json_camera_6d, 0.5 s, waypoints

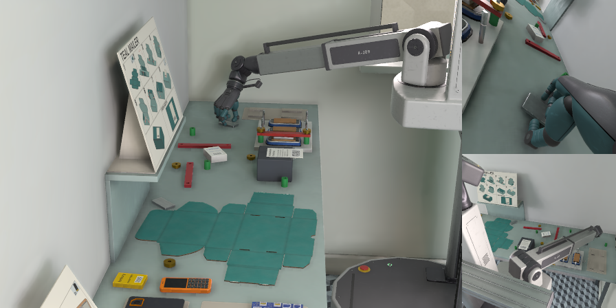R -8 -111 2852, 0 93 37, -56 31 -77, 23, tips 17 19 106, 17 77 105, 6 36 86, -8 31 78, -18 32 70. Base. Camera 941, 0 -93 -37
{"arm": {"position": [-0.008, -0.111, 2.852], "rotation": [0.825, 0.206, -0.526, -0.565, 0.306, -0.767], "gripper": 0.023, "thumb": [0.017, 0.019, 0.106], "index": [0.017, 0.077, 0.105], "middle": [0.006, 0.036, 0.086], "ring": [-0.008, 0.031, 0.078], "little": [-0.018, 0.032, 0.070]}, "base": [0.000, 0.000, 0.000]}

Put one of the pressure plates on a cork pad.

{"arm": {"position": [-0.008, -0.107, 2.854], "rotation": [0.826, 0.208, -0.525, -0.564, 0.306, -0.767], "gripper": 0.018, "thumb": [0.017, 0.023, 0.104], "index": [0.017, 0.072, 0.105], "middle": [0.006, 0.036, 0.087], "ring": [-0.009, 0.032, 0.077], "little": [-0.018, 0.032, 0.071]}, "base": [0.000, 0.000, 0.000]}
